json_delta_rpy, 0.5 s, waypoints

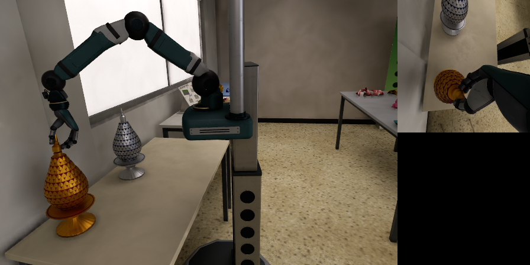R 625 210 373, 47 39 -79, -61 -51 -61, 25, tips 15 28 124, 23 67 125, 6 68 124. Base. Camera -9 1052 677, 10 -94 -31, -99 -8 -6

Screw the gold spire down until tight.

{"arm": {"position": {"x": 1.6, "y": 2.4, "z": -1.3}, "rotation": {"roll": 0.0, "pitch": 0.1, "yaw": -7.0}, "grip": 0.40, "thumb": {"thumb_x": -0.5, "thumb_y": -8.0, "thumb_z": 0.3}, "index": {"index_x": -0.1, "index_y": 8.2, "index_z": 0.2}, "middle": {"middle_x": 0.0, "middle_y": 7.3, "middle_z": 0.1}}}
